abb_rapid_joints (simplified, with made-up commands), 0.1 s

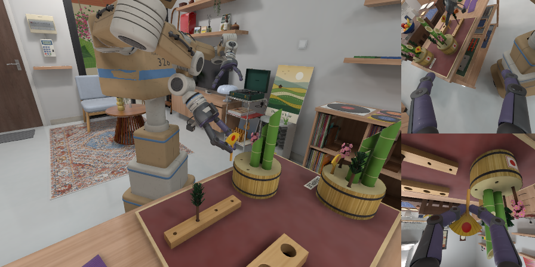R joints 96 40 -118 128 -79 -58 107, 448 -321 170, 72 -17 -68, 25 97 2, 3, tips 0 -11 146, 0 8 146. L joints 62 59 -45 130 -66 13 144, 331 141 287, 11 -75 -65, -93 15 -33, 126, tips 0 75 146, 0 -74 147. Torso joints 555. Base. Camera 525 -825 421, -30 87 -39, 95 33 2
T_ROB_R: MoveAbsJ [95.9,40.1,-117.8,128.2,-79.4,-58.3,106.8], v10, fine, tool0;
T_ROB_R: g_MoveTo 2.7;
T_ROB_R: Set_thumb [0.0,-11.2,145.7];
T_ROB_R: Set_index [0.0,8.1,146.4];
T_ROB_L: MoveAbsJ [61.7,58.6,-44.5,130.1,-66.3,13.3,144.3], v10, fine, tool0;
T_ROB_L: g_MoveTo 126.1;
T_ROB_L: Set_thumb [0.0,74.6,146.0];
T_ROB_L: Set_index [0.0,-74.1,146.5];
Set_torso [554.7];
Set_base [0.0,0.0,0.0];

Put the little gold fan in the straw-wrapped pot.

T_ROB_R: MoveAbsJ [101.9,19.1,-129.2,121.0,-84.0,-48.4,132.1], v1000, fine, tool0;
T_ROB_R: g_MoveTo 0.0;
T_ROB_R: Set_thumb [0.0,-6.2,143.8];
T_ROB_R: Set_index [0.0,0.9,143.3];
T_ROB_L: MoveAbsJ [61.4,58.7,-44.5,130.2,-66.0,13.1,144.1], v20, fine, tool0;
Set_torso [556.4];
